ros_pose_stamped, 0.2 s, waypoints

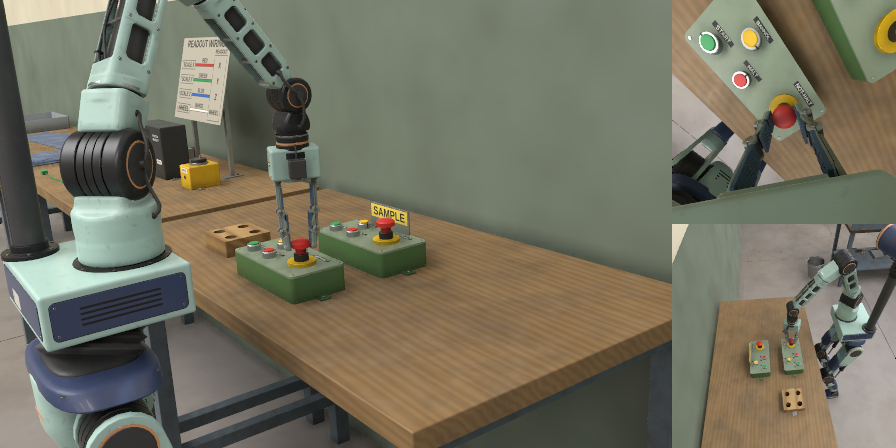R 411 119 110, 0 1 -100, 93 -36 0, 38. Base. Camera -275 -1117 522, 51 82 -27, 84 -54 -7
pose: {position: {x: 0.4112, y: 0.1194, z: 0.1097}, orientation: {x: -0.826, y: -0.564, z: 0.000, w: 0.003}}
gripper: {position: 0.0377}
base: {forward: 0.0000, left: 0.0000, turn_left: 0.000}

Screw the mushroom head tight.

pose: {position: {x: 0.4129, y: 0.1157, z: 0.1097}, orientation: {x: -0.936, y: -0.353, z: 0.008, w: -0.001}}
gripper: {position: 0.0320}
base: {forward: -0.0002, left: 0.0000, turn_left: 0.000}
